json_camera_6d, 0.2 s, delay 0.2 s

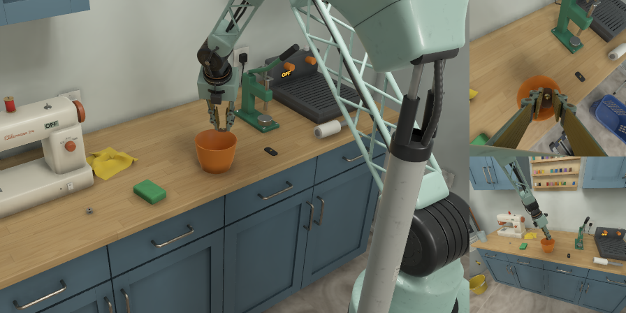R -41 -114 1867, 4 57 82, 99 10 -12, 27. Camera 1093, 2 -84 -54
{"arm": {"position": [-0.041, -0.114, 1.867], "rotation": [0.150, -0.817, 0.558, 0.988, 0.098, -0.121], "gripper": 0.027}}

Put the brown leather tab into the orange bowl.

{"arm": {"position": [-0.065, -0.104, 1.863], "rotation": [0.148, -0.784, 0.602, 0.989, 0.101, -0.111], "gripper": 0.018}}
